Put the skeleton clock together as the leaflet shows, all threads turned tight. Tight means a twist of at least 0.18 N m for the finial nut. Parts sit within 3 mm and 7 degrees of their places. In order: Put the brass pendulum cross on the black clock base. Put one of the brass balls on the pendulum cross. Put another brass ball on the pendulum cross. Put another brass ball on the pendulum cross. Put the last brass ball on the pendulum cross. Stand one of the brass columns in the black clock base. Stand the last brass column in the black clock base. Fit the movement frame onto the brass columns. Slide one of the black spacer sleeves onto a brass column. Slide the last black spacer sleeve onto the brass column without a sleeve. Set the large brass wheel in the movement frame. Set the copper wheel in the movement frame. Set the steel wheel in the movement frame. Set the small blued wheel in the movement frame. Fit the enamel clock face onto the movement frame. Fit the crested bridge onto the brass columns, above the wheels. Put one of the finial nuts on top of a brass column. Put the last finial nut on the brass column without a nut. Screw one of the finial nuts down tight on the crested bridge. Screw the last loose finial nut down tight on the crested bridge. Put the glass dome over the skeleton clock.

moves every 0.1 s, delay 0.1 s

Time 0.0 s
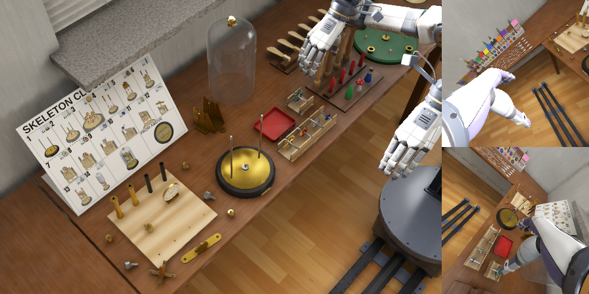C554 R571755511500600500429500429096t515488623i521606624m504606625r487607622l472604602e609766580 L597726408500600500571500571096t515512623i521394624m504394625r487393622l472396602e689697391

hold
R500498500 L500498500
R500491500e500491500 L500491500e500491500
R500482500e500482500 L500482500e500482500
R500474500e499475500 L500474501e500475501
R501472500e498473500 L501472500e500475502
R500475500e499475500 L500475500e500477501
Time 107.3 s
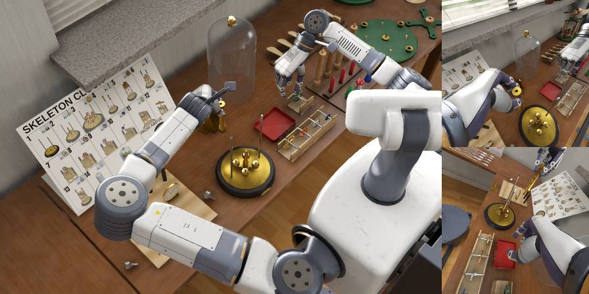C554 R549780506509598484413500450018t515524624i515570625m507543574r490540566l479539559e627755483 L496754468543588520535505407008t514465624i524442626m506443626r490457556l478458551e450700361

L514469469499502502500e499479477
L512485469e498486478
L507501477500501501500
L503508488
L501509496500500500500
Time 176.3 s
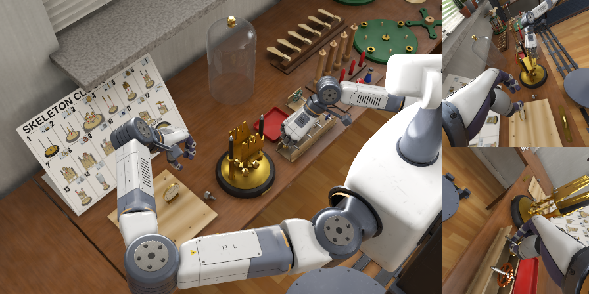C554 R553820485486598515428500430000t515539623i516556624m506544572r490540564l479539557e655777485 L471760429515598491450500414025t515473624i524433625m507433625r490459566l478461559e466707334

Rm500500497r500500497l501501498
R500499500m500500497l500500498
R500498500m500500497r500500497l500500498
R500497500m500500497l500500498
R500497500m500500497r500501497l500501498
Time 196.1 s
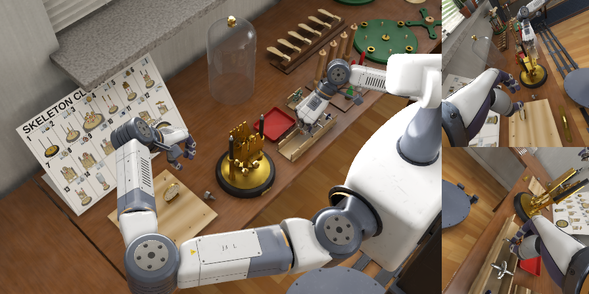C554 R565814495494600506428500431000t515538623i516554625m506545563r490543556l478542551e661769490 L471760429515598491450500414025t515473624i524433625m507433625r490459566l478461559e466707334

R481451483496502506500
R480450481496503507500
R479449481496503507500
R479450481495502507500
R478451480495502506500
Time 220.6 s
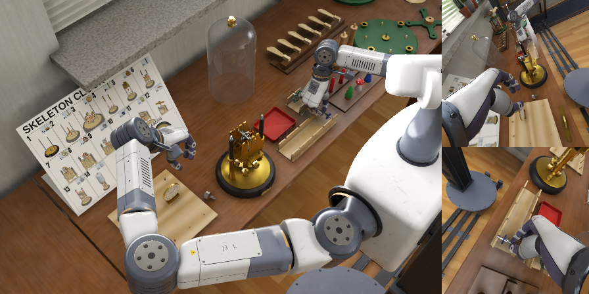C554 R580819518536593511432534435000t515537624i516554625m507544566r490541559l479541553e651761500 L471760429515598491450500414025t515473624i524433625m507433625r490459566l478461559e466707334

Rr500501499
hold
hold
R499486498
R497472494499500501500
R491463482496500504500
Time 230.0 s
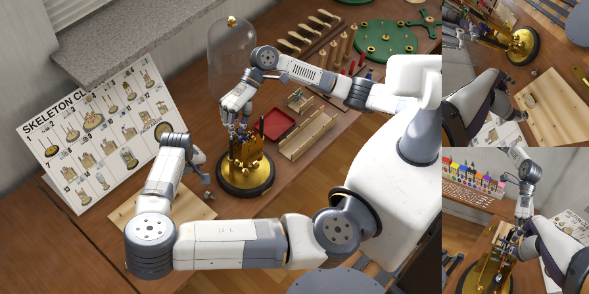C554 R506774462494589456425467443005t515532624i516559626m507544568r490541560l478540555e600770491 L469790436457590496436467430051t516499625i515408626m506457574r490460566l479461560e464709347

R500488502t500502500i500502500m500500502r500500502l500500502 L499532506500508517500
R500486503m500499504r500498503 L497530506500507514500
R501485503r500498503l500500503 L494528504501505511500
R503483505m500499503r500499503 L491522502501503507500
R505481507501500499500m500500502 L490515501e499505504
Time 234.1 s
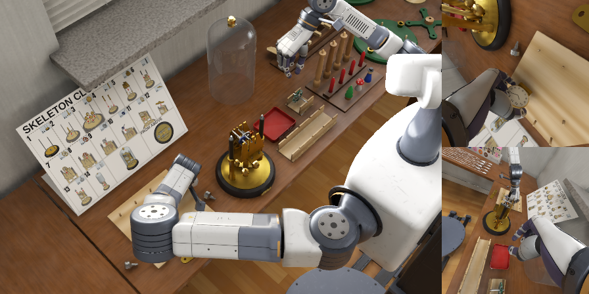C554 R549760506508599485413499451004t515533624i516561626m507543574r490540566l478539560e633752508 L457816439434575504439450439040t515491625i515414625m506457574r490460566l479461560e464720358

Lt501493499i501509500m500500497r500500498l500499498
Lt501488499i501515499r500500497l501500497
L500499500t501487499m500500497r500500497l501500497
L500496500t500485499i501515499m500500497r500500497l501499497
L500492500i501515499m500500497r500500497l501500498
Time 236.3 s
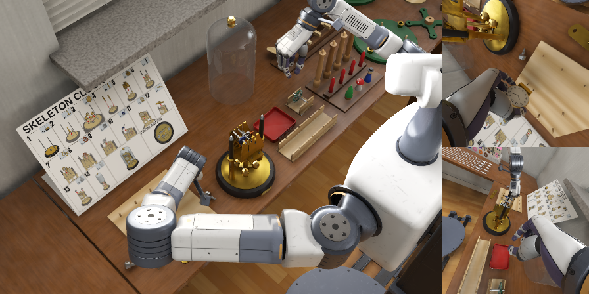C554 R549760506508598485413499451004t515533624i516561626m507543574r490540566l478539560e633752508 L463804437434575505438450439038t515488624i515416625m506455562r490457556l478458551e463714353

L547472480500503501500
L548472482500503501500
L551471489500503500500e501488501
L552471497499503500500e501487517
L552472509499503500500e501485534
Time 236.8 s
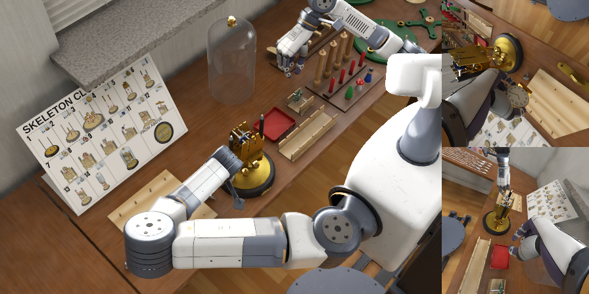C554 R549760506508599485413499451004t515533624i516561626m507543574r490540566l478539560e633752508 L486790429434574509436450442038t515488625i515416625m506455562r490457556l478458551e464710347

L551474518499503500500e503485547
L549476527500502500500e506484556
L546478531500502500500e511485559
L543482536500502500500e515488560
L539486539500502500500e518490557
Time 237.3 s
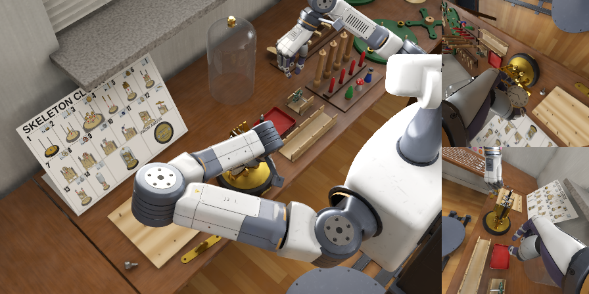C554 R549760506508599485413499451004t515533624i516561626m507543574r490540566l478539560e632752508 L510778439434574511434449445038t515488625i515416625m506455562r490457556l478458551e466702369

L529494539500502500500
L518501535
L508508524
L503510512
L500509504
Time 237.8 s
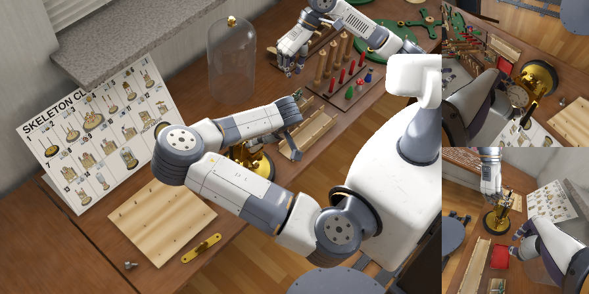C554 R549760506508599485413499451004t515533624i516561626m507543574r490540566l478539560e632752508 L522778455434574512433449447038t515488625i515416625m506455562r490457556l478458551e474701391

L500505501
hold
L500501500
hold
hold
hold
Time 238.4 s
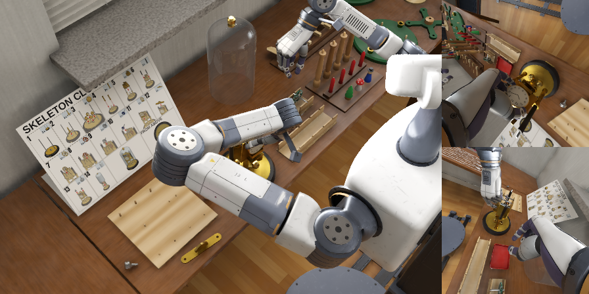C554 R549760506508599485413499451004t515533624i516561626m507543574r490540566l478539560e632752508 L522780456434574512432449447038t515488625i515416625m506455562r490457556l478458551e475703392

L500501499
L500502499501500500500
L500503500
L500504500
L500505500
L500505500
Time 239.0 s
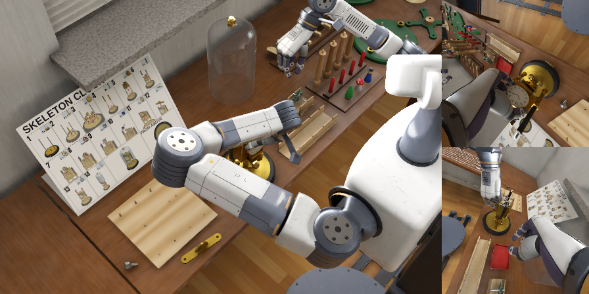C554 R549760506508599485413499451004t515533624i516561626m507543574r490540566l478539560e632752508 L521781455434574513432450446038t515488625i515416625m506455562r490457556l478458551e474704392

L500505500
L500505500
L500505500
hold
hold
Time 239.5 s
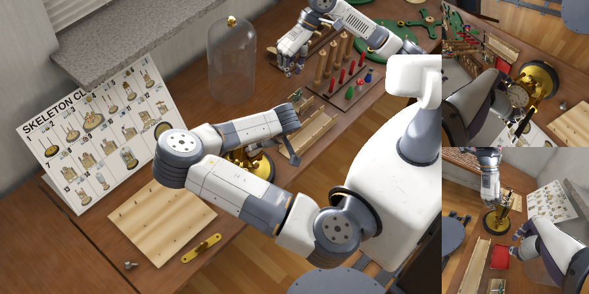C554 R549760506508599485413499451004t515533624i516561626m507543574r490540566l478539560e632752508 L521783455434574513433450446038t515489625i515416625m506455562r490457556l478458551e474706392

hold
R500500500500500499500
Lt501490499i501510499
Lt500498500i500502500
Lt500501500i500498500
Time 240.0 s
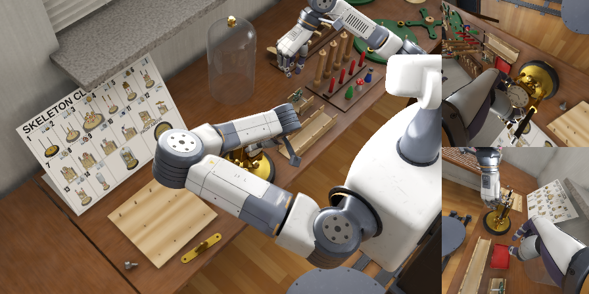C554 R549760506509598485413500451004t515533624i516561626m507543574r490540566l478539560e632752508 L521783455434574513433449446038t515489624i515416625m506455562r490457556l478458551e474706393

Lt500503500i500496500
Lt500507500i500493500m500500501r500501501l500500501
Lt501509500m500501506r500502504l500501504
Lt501506500m500500507r500501503l500501503
Lt500502500m500500506r500502506l501502505
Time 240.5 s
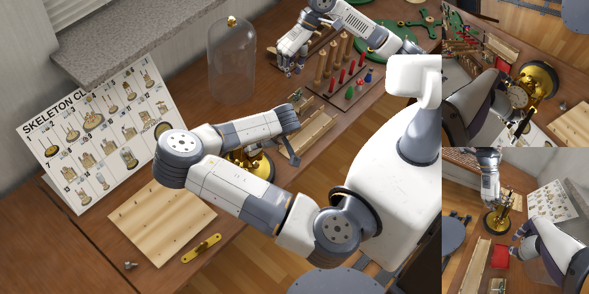C554 R549760506509598485413500451004t515533624i516561626m507543574r490540566l478539560e632752508 L521784455434574513432450446049t515496625i515409625m506456564r490458557l478459552e474706393

L500499500m500500506r500501504l500500503
L501497500r500500504l500500503
L502494500r500500502
L504491499m500500501r500500502l501500501
L504491499m500500501r500500502l501500501
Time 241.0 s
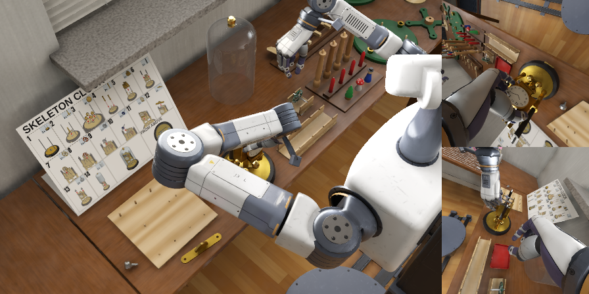C554 R549760506509598485413500451004t515533624i516561626m507543574r490540566l478539560e632752508 L522783455434574513432450446051t515498625i515408625m506456573r490459564l478460557e474705392

L503494499r500500502
Ll500501501
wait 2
Ll501500501
Lt500502500i501497500m500500506
Lt500507500i504492500m499495525
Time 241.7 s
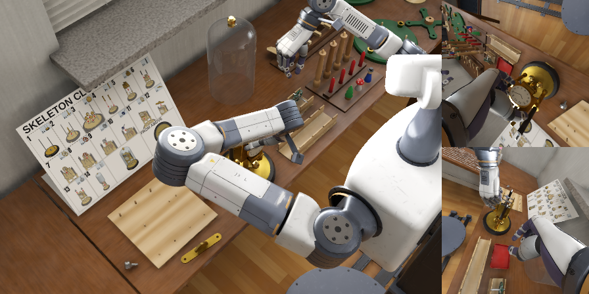C554 R549760506509598485413500451004t515533624i516561626m507543574r490540566l478539560e632752508 L523780455434574513432450446051t515498625i515408625m506456574r490459566l478461559e475704393

Lt500511499i506489499m499471544
Lt501511498i506490499m496448541
Li505494499m500451523
Lm501465507
Lt500501500m503477500
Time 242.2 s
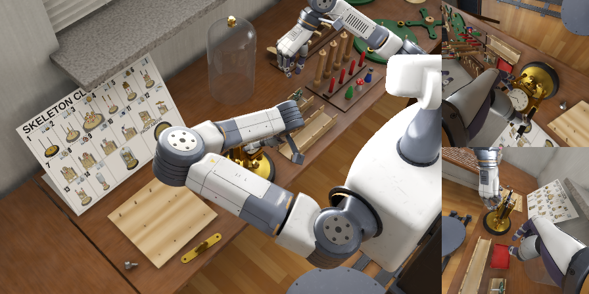C554 R549760506509598485413500451004t515533624i516561626m507543574r490540566l478539560e632752508 L523780455434574513432450446092t515511623i522394624m504414624r490459566l479461560e475704393

Lm502490500
hold
Lm500501500
R500500500 Lm500501500
hold
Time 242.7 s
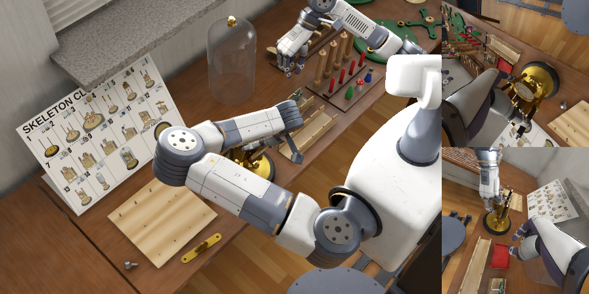C554 R549760506509598485413500451004t515533624i516561626m507543574r490540566l478539560e632752508 L523780455434574513432450446096t515512623i523397625m506393625r490459566l479461560e475704393

hold
hold
hold
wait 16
Rt499494501i500508501m499500505
Rt499480503i501521503m499503522
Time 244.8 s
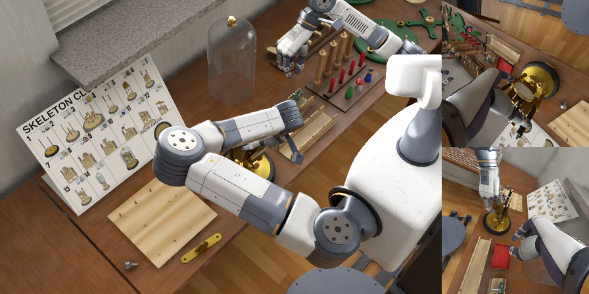C554 R549760506509598485413500451004t515533624i516561626m507543574r490540566l478539560e632752508 L523780455434574513432450446096t515512623i523397625m506394625r490459566l479461560e475704393

Rt500466501i503533501m497525543
Rt501463497i506533497m500557543
Rt501474496i506523496m499558526
Ri505512497m503533506
Rm502514500
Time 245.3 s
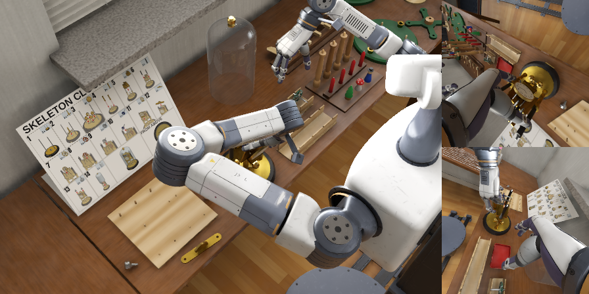C554 R549760506509598485413500451088t515492624i521599626m505592626r490540566l478539560e632752508 L523780455434574513432450446096t515512623i523397625m506394625r490459566l479461560e475704393

hold
Rm500504500
hold
hold
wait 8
L501486506500498497500t500499500m500501500
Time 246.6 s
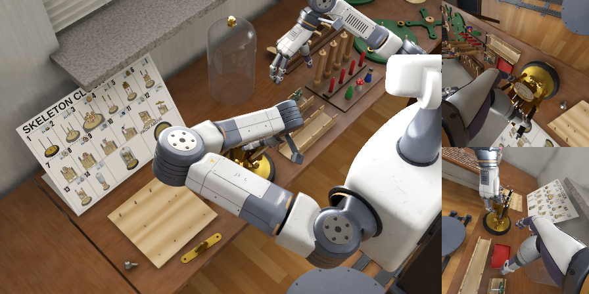C554 R549760506509598485413500451096t515488623i524606624m506606625r490540566l478539560e632752508 L523780455434574513432450446096t515512623i523397625m506394625r490459566l479461560e475704393

L502472513500495493500
L500458518499493489500e500482493
L496454516499491486500e497481486
L485456508499490483500
R499500498t500505501i500492501m500494500 L474466496499489482500
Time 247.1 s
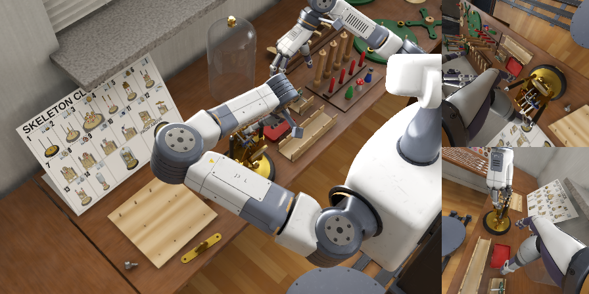C554 R549760506509598485413500451096t515488623i524606624m506606625r490540566l478539560e632752508 L523764461446584506431460440096t515511623i523397625m506394625r490459566l479461560e474698390

R496499487499504501500t500512501i500485501m500488500 L461480482499490483500
R492498473497508501500t500515501i500486501m500488500 L454491471499490484500i500498499
R490497461495511501500t500513500i500488500m500488500 L450498465499491485500
R488496454493513501500t499512500i500488500m500488500 L450500464499491485500e489518437
R487496449493515502500t499513500i500489500m500488500 L449502464498491486500e494516440
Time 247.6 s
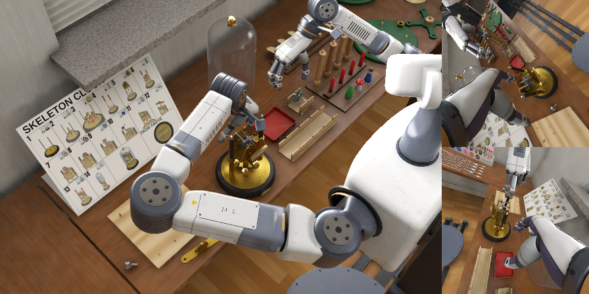C554 R546759495506598479408497461069t515505624i524587626m506591625r490540566l478539560e633754507 L503757450471596497433478429096t515511623i523399626m506394625r490459566l479461560e466703365

R486496447492515502500t500513500i500489500m500488500 L450503464498491486500e499515446
R486496446492516502500t500511500i500488500m500488500 L450503464498491486500e502516451
R486496446492516501500t500509500i500487500m500488500 L449503464499491486500e505513455
R486496445492516501500t500509500i500494500m500489500e485511493 L450503465499492486500
R485498446492516502500t500508500i500495500m500494500e480513491 L452503466499492487500
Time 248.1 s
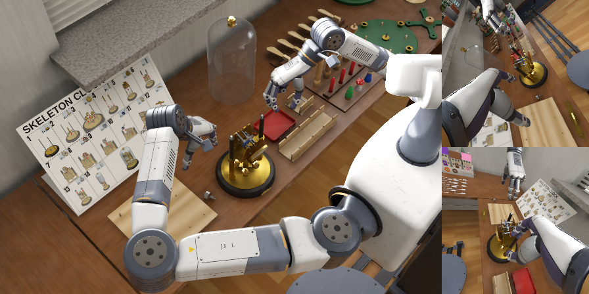C554 R539757469496594467401491487033t515522624i524568626m506571626r490540566l478539560e631761504 L479759432496600493441492420096t515511623i523399626m506394625r490459566l479461560e465710339

R483502447492517502500t500503500m500496500e476516486 L458502470499493489500
R480509449492517502500 L464503474499494490500
R477517453491517501500t501505499i500497499m500496499r500500498l501501499 L474501482499496493500
R474524458491517501500t500502500i500500499m500499500r500501500l501500500 L483501488499497496500
R472531464492517502500i500501500r500500501 L492500494499498498500
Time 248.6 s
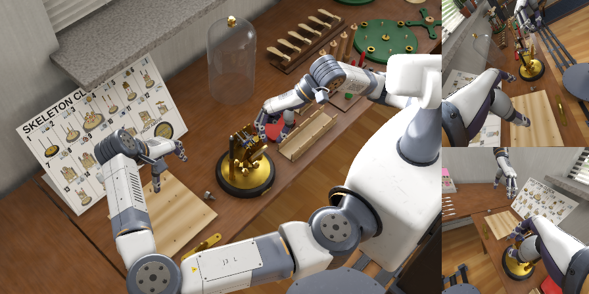C554 R528761443483589458402489516020t515529624i524564625m506564625r490540565l479539559e618770497 L462760420513599492449500414096t515511623i523399626m506394625r490459566l479461560e467714328

R471535468493517502500r500500501 L496500497
R470537471493516502500t500499500m500501500
R470538471493516502500 L499500500
R470539471493516502500
R470539471493516501500
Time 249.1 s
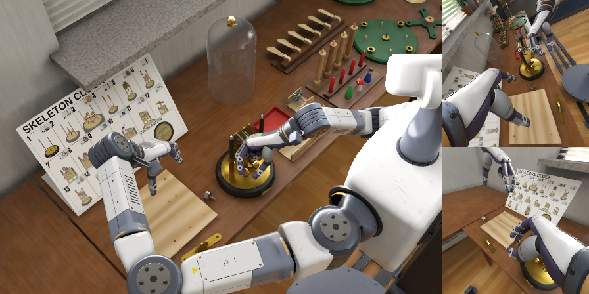C554 R513778428468582453410490543022t515528624i524565625m506565625r490540566l479539560e611786477 L460760418515599491450500414096t515511623i523399626m506394625r490459566l479461560e467714328

R470539472493516501500
R470539472493516501500
R470539471494516502500e495515450
R469539471494516502500e492510453
R470539471493516502500e486504466
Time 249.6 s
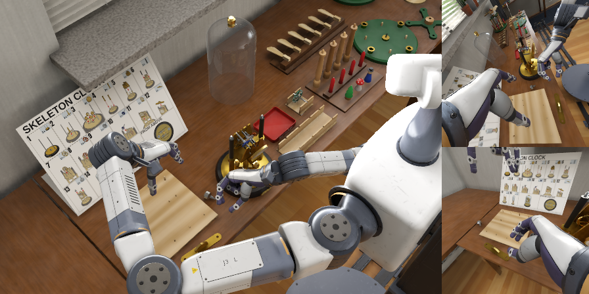C554 R497796413454576454425495566022t515528624i524565625m506565625r490540566l479539560e608796453 L460760418515599491450500414096t515511623i523399626m506394625r490459566l479461560e467714328

R472537473493515501500e480497481
R476534479495512501500e477493495
R481530484497508501500e478492501
R488523490498504500500e484494504
R493516495499502500500e490495504
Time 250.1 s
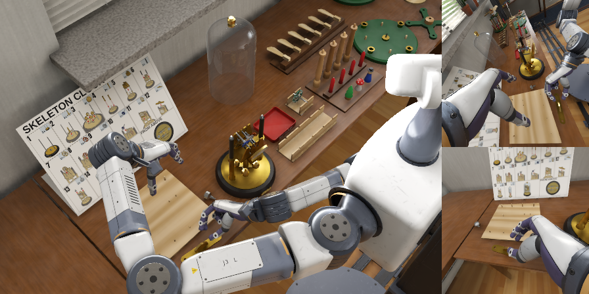C554 R485813402443571458440499580022t515528624i524565625m506565625r490540566l479539560e599795444 L460760418515599491450500414096t515511623i523399626m506394625r490459566l479461560e467714328

R496509498e493496506
R498506499e494496507
Re494496508
Re495496508
Re495496509
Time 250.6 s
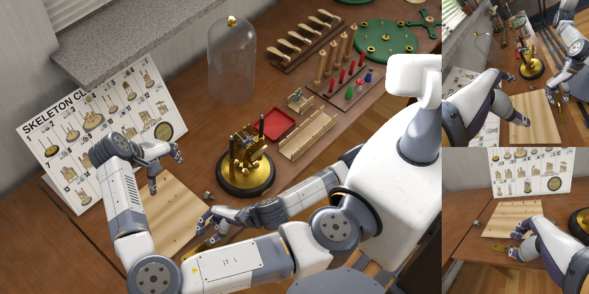C554 R483816401443571458441500581022t515528624i524565625m506565625r490540566l479539560e595793447 L460760418515599491450500414096t515511623i523399626m506394625r490459566l479461560e467714328

hold
Re497497505
hold
hold
hold
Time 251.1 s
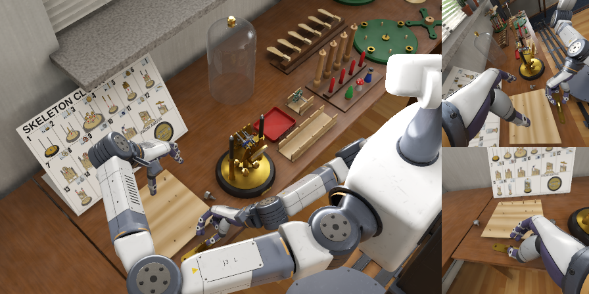C554 R483816401443571458441500581022t515528624i524565625m506565625r490540566l479539560e593791450 L460760418515599491450500414096t515511623i523399626m506394625r490459566l479461560e467714328

hold
hold
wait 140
R498509498e496497503
R497517495e491494506
R495520495500499500500e488492507
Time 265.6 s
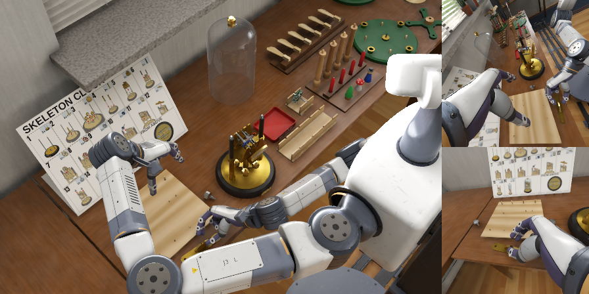C554 R483817401443571458441500581022t515528624i524565625m506565625r490540566l479539560e593791450 L460760418515599491450500414096t515511623i523397625m506394625r490459566l479461560e467714328

R495517495e488492506
R496514497e491494502
R497511497e495498498
R498506499e498500497
Re500500499
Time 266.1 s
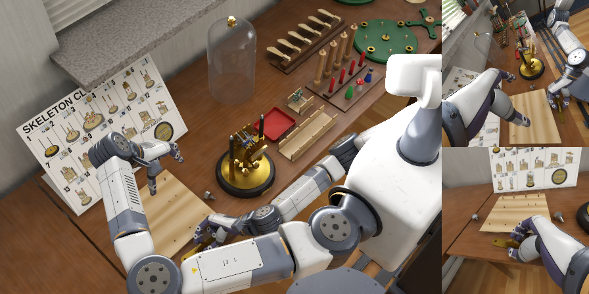C554 R481825399443571458440500580022t515528624i524565625m506565625r490540566l479539560e588788452 L460760418515599491450500414096t515511623i523397625m506394625r490459566l479461560e467714328

R500500500
Rt500505500i500495500m500495500
hold
Rt500505500i500494500m500495500
Rt500504500i500494500m500501500
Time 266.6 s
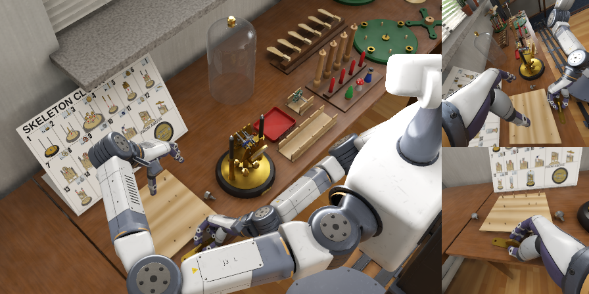C554 R481826399443571458440500580014t515532624i524561626m506562626r490540566l479539560e588788451 L460760418515599491450500414096t515511623i523397625m506394625r490459566l479461560e467714328

Rt500504500
Rt500501499i500499499m500497499
Rt500506498i499497499m500493498r500500498l500500499
Rt501510496i499495498m500491497r500500497l500500497
Rt501509498i499496499m500494498r500500497
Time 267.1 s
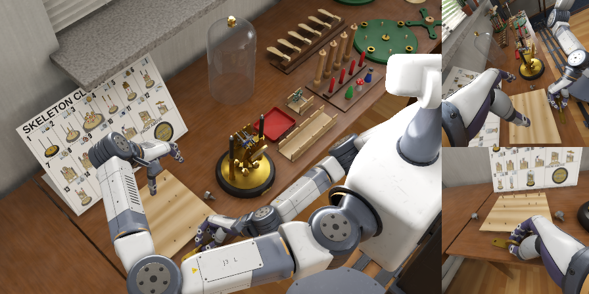C554 R481826399444571458440500580006t515536624i523555625m506560625r490540565l479539559e588788451 L460760418515599491450500414096t515511623i523397625m506394625r490459566l479461560e467714328

Rt500506498i500498499r500500497l501500497
Rt500507498r500500497
R500497500r500500497l501501498
R500492500i499497499r500500497l500501498
R499487500l500500498
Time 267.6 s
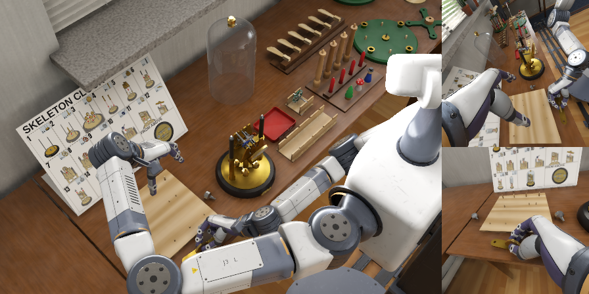C554 R481825399444571458440500580005t515537623i524555625m507558625r490540561l479540555e588788451 L460760418515599491450500414096t515511623i523397625m506394625r490459566l479461560e467714328

R499484500i499496499r500501497l500500498
R500484500t502506498l500501498
R501485500t502507498m500497499e497497505
R500489501t502509497i499496498m500496498r499501499l500501499e497497504
R500493500t502510497i499495498m499495498l500501499e497498503
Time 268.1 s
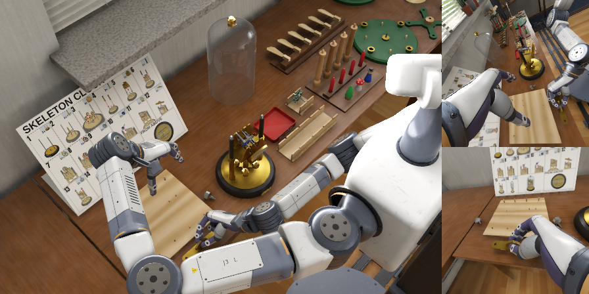C554 R481818399443571458440500580003t515538623i523555625m507557624r490541557l479541552e587787452 L460760418515599491450500414096t515511623i523397625m506394625r490459566l479461560e467714328

R500497500t502511496r500501499
Ri499494498r500501499
hold
R500499500m500495498r500501499
hold
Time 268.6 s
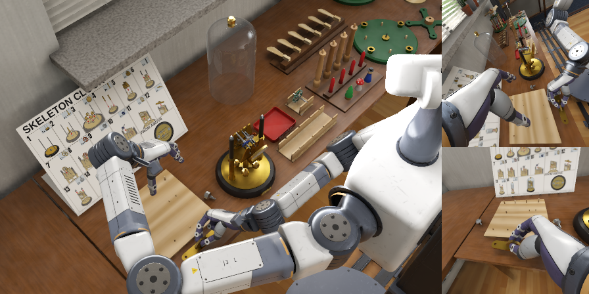C554 R481817399444571458440500580002t515539623i523555625m506556624r490542556l478542551e586787453 L460760418515599491450500414096t515511623i523397625m506394625r490459566l479461560e467714328

hold
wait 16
R501498501
R504489506
R507477513500501501500e502495516
R510465520e497486530
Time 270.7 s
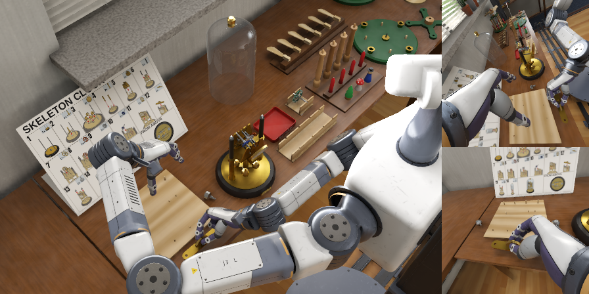C554 R482814400443571458440500580002t515539623i523555625m506556624r490543556l478542551e587787454 L460760418515599491450500414096t515511623i523397625m506394625r490459566l479461560e467714328

R512459523500501500500e496483534
R513455526e499484532
R514454526500501500500e502487528
R514452527e502486526
R515452526500501500500e502486525
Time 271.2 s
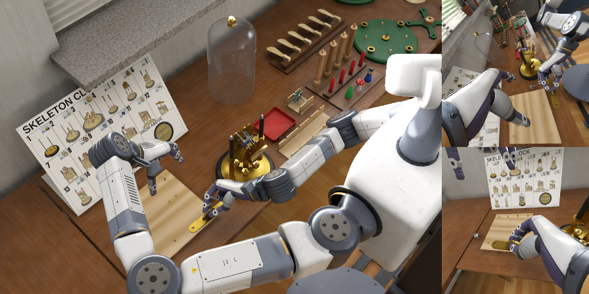C554 R488794412442570459442500581002t515539623i523555625m506556624r490543556l478542551e587780468 L460760418515599491450500414096t515511623i523397625m506394625r490459566l479461560e467714328

R515452527e502484524
R515453529500501500500e503484524
R516456532500501500500e506483525
R519461535500501500500e511484527
R521466539500501500500t503510497i499493497e518487527
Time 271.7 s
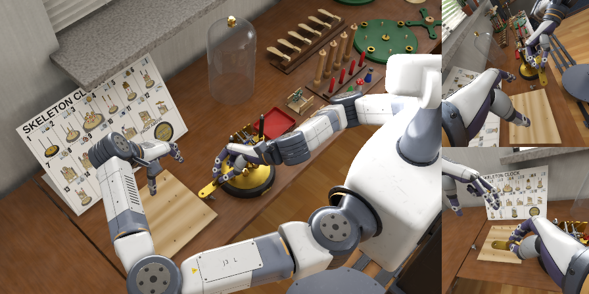C554 R496772426442571460443500582002t515539623i523555625m506556625r490543556l478542551e589773480 L460760418515599491450500414096t515511623i523397625m506394625r490459566l479461560e467714328

R523470542500501500500e524492525
R524475545500501500500e531492525
R525480546500501500500e536490527
R524485547e539487527
R522488546500501500500e541487525
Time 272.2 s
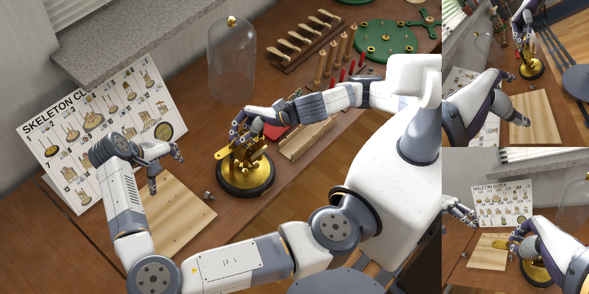C554 R507759447441571461444500583002t515538624i523554624m506556624r490543556l478542551e601768493 L460760418515599491450500414096t515511623i523397625m506394625r490459566l479461560e467714328

R517494542e539489519
R513500534500501500500e534493513
R507507522e524499506
R503509512e516502502
R501509504e508502499
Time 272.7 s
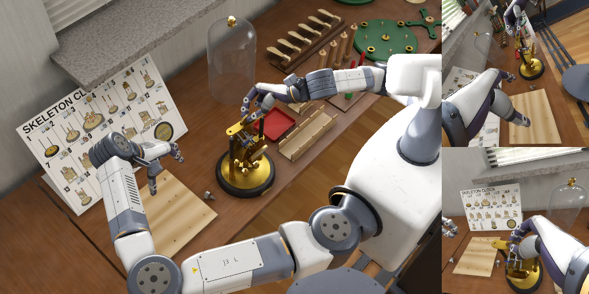C554 R514758464441571461445500584002t515538624i523554624m506556624r490543556l478542551e619763501 L460760418515599491450500414096t515511623i523397625m506394625r490459566l479461560e467714328

R500506501e504502499
Re501501500
hold
hold
hold
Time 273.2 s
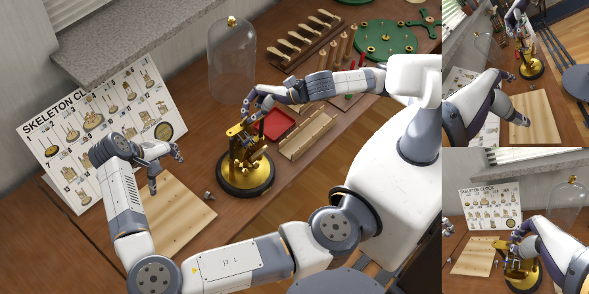C554 R514761464441571461445500584002t515538624i523554624m506556624r490543556l478542551e621764501 L460760418515599491450500414096t515511623i523397625m506394625r490459566l479461560e467714328

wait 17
R501501500500499500500
R501502500499498499500
R501502500499498498500
R500501500
hold
hold
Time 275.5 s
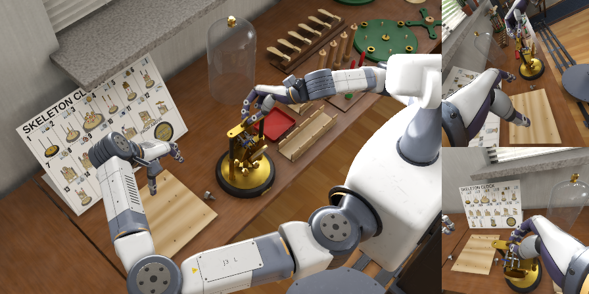C554 R515761464443571460444501583002t515538624i523554624m506556624r490543556l478542551e621764501 L460760418515599491450500414096t515511623i523397625m506394625r490459566l479461560e467714328

hold
hold
Rt502511496m500497499
hold
hold
Rt503511496m500495498
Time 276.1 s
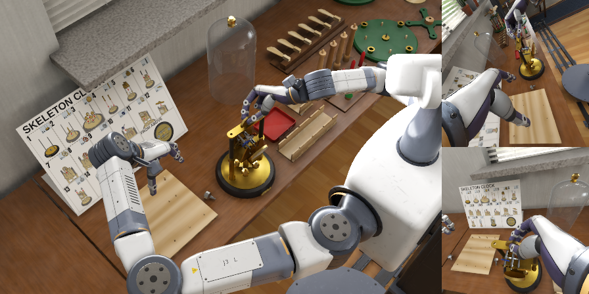C554 R515762464443571460444501583002t515538623i523554624m506556625r490543556l478542551e621764501 L460760418515599491450500414096t515511623i523397625m506394625r490459566l479461560e467714328

hold
hold
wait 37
R500500500
R500500500500500499500
R500501500
